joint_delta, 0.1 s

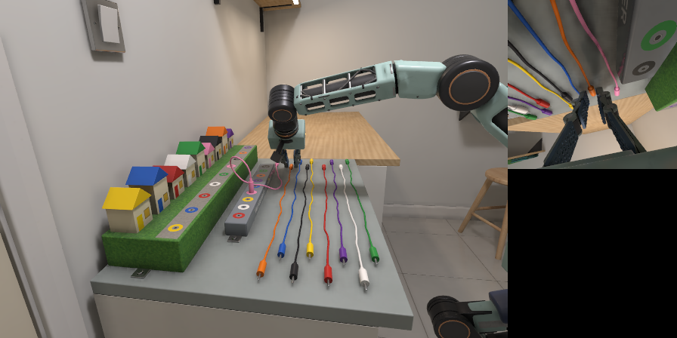R joints -3 42 -13 60 -37 76 -88, 644 -241 28, 0 -70 -71, 100 0 0, 18. Torso joints 43. Base. Camera 559 659 303, 21 -93 -31, -98 -21 -5

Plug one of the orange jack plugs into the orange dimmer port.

R499499499510498491506500 B500500500
